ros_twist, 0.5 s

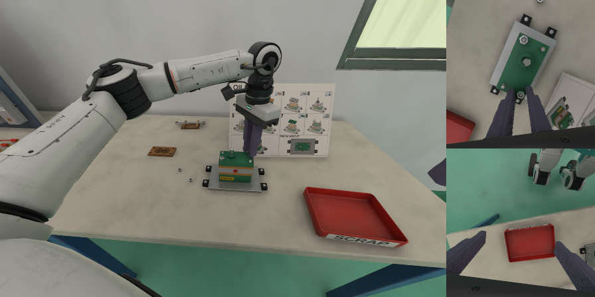R 400 -259 273, 0 1 -100, 0 100 1, 128. L 531 107 123, 0 0 -100, 61 79 0, 21. Base. Head 24 38. Camera 149 35 429, 72 32 -62, 40 -92 0

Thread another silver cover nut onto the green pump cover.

right_twist: {linear: {x: 0.000, y: 0.000, z: 0.000}, angular: {x: 0.00, y: 0.00, z: 0.00}}
right_gripper: {position: 0.128}
left_twist: {linear: {x: -0.043, y: 0.073, z: 0.086}, angular: {x: 0.00, y: 0.00, z: 1.15}}
left_gripper: {position: 0.025}
cmd_vel: {linear: {x: 0.000, y: 0.000}, angular: {z: 0.000}}
head: {pan: 0.00, tilt: 0.00}
